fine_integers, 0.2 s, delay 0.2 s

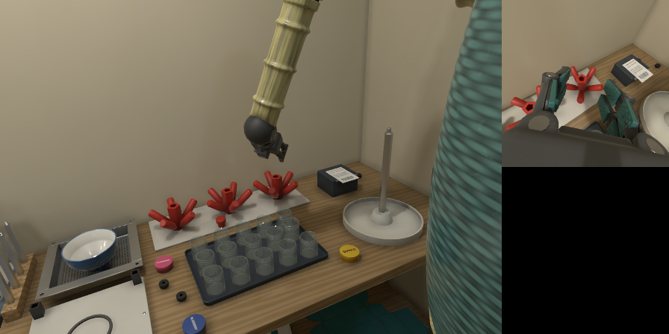R 795 -275 258, 47 -64 -61, -87 -44 -22, 60. Camera 72 430 673, 70 -58 -42, -67 -74 -9
79474,-27484,25812,21273,-14791,12104,6002

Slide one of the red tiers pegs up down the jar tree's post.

83766,-32652,20084,23089,-10909,12464,6003
